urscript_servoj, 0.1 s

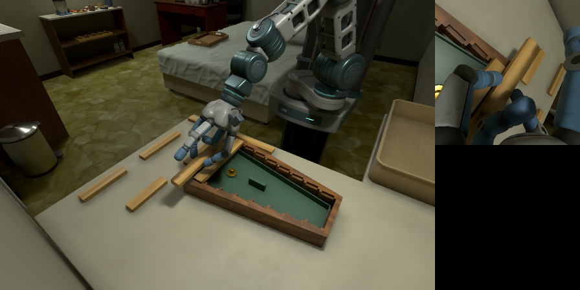R joints -52 75 19 114 -9 9 65, 652 -26 96, 62 -10 -78, 5 -98 17, 23, tips 0 -24 157, 107 0 151, 0 19 159, 23 0 98. Torso joints 499. Base. Camera 973 308 507, -59 -51 -63, -64 76 -1
servoj([-0.8998, 1.3114, 0.3269, 1.9923, -0.1581, 0.1570, 1.1301])
rq_move(218)
set_thumb([0.000, -0.024, 0.157])
set_index([0.107, 0.000, 0.151])
set_middle([0.000, 0.019, 0.159])
set_ring([0.023, 0.000, 0.098])
set_torso([0.499])
set_base([0.000, 0.000, 0.0000])

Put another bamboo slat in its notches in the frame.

servoj([-1.0127, 1.3571, 0.2089, 2.1406, -0.0851, 0.1174, 1.1443])
rq_move(241)
set_thumb([0.000, -0.017, 0.154])
set_index([0.106, 0.000, 0.151])
set_middle([0.000, 0.008, 0.154])
